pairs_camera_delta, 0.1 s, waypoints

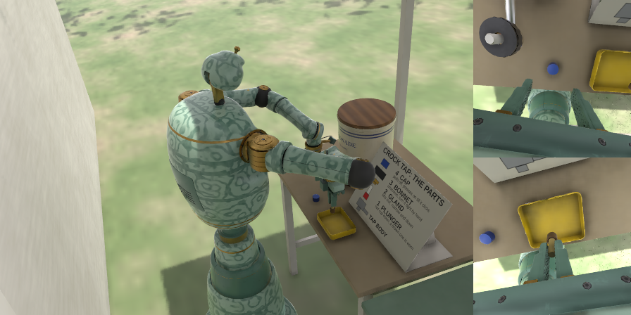R 372 173 1814, 12 82 56, 29 51 -81, 10. L 328 64 1949, 14 81 56, 13 55 -82, 62. Base. Camera 1341, -13 -81 -56

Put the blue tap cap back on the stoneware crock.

R: position x=+0 y=+0 z=+0 rotation rx=+0.0 ry=+0.1 rz=-0.1 grip=-10 | L: position x=+4 y=+42 z=+24 rotation rx=-0.9 ry=-5.0 rz=-3.4 | base forward=+0 left=+0 turn_left=+0.0
